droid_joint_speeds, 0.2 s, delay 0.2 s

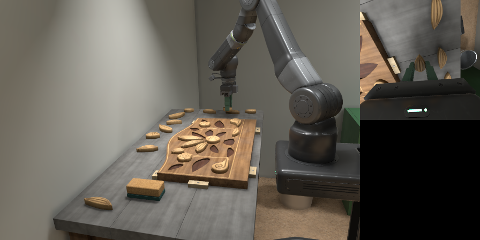R joints 44 44 84 0 52 -34, 387 -408 854, 0 0 -100, -18 -98 0, 29. Torso joints 412. Base. Camera 213 954 1259, 29 -90 -32, -96 -28 -7

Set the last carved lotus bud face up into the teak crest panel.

[-0.48, -0.17, 0.28, -0.01, -0.11, 0.79, 0.82, 0.000, 0.000, 0.000, 0.00]
